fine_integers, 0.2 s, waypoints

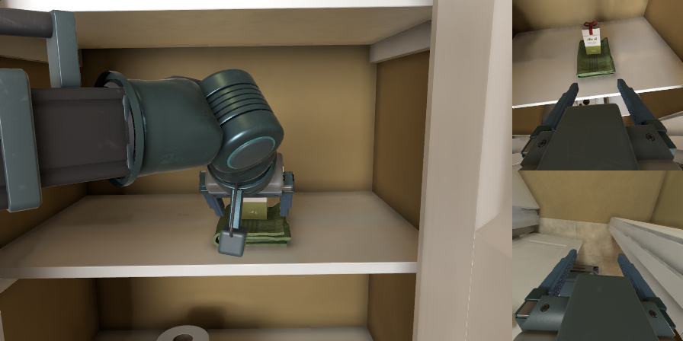R 793 -169 803, 0 0 -100, 0 -100 0, 80. L 425 676 911, 4 84 -55, 100 -5 0, 76. Camera 432 131 1065, 0 98 -18, 100 0 -1
79337,-16943,80344,31410,-1,-33,8000,42503,67619,91130,-16689,-15892,-9064,7589

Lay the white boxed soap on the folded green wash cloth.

done
